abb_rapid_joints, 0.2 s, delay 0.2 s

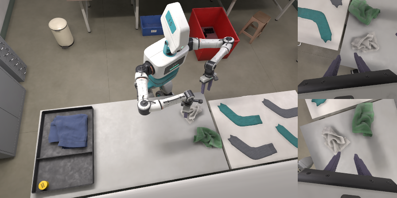R joints 102 38 -90 109 94 -84 37, 461 -113 168, 17 11 -98, 55 -83 0, 56. L joints 107 47 -92 127 -91 86 -108, 415 151 180, 31 -5 -95, -15 -99 0, 55. Torso joints 321. Base. Camera 637 -738 1429, -32 33 -89, 62 78 7
T_ROB_R: MoveAbsJ [102.0,38.1,-90.5,108.6,94.0,-84.5,37.4], vmax, fine, tool0;
T_ROB_R: g_MoveTo 56.0;
T_ROB_L: MoveAbsJ [107.4,47.2,-92.1,127.2,-91.2,85.6,-108.1], vmax, fine, tool0;
T_ROB_L: g_MoveTo 55.4;
Set_torso [321.4];
Set_base [0.0,0.0,0.0];

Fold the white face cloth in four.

T_ROB_R: MoveAbsJ [99.4,32.6,-91.1,100.0,94.5,-85.2,22.4], vmax, fine, tool0;
T_ROB_R: g_MoveTo 51.6;
